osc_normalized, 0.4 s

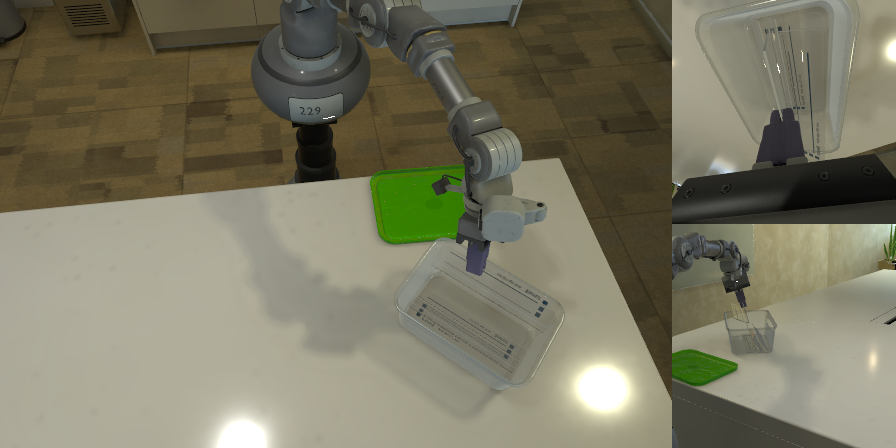R 756 232 187, 37 1 -93, -69 67 -27, 1. Camera 1149 -66 993, -53 6 -84, 12 99 0

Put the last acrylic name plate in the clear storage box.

[-0.002, -0.004, -0.417, -0.015, 0.004, 0.000, 1.00]
